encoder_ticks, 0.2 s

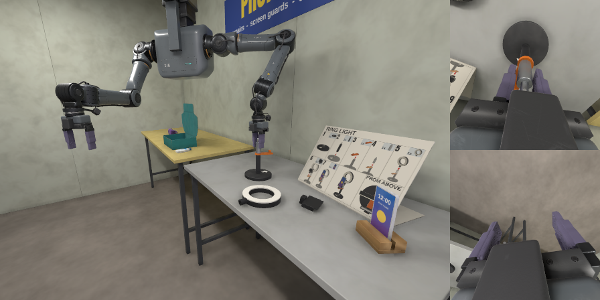R joints 33 -3 -4 66 1 -99 4, 610 -198 242, 0 0 -100, 0 -100 0, 94. L joints 2 91 -57 116 -38 -20 64, 203 471 170, 0 1 -100, -65 -76 0, 33. Torso joints 690. Base. Camera 1237 574 417, -93 -25 -25, -26 97 -3
2422,2019,1998,2799,2065,922,2090,94,2067,3086,1401,3365,1621,1819,2781,33,690,0,0,2048

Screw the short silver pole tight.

2422,2019,1998,2799,2065,922,2090,94,2068,3085,1402,3364,1617,1820,2961,0,690,0,0,2048
